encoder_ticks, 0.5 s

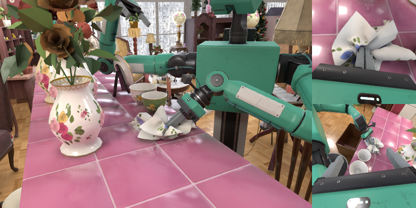R joints -1 86 78 117 -36 98 -21, 248 -382 347, 44 69 -57, 90 -31 32, 110. L joints 73 11 -72 115 -132 70 40, 497 -178 16, 39 -66 -64, -86 -51 0, 2. Torso joints 592. Camera 1149 30 350, -88 -33 -35, -35 94 -2
2031,3026,2932,3378,1643,3169,1805,110,2876,2174,1232,3353,551,2848,2500,2,592

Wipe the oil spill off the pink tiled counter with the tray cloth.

2031,3025,2932,3376,1643,3171,1805,110,2888,2096,1221,3239,547,2830,2473,3,591
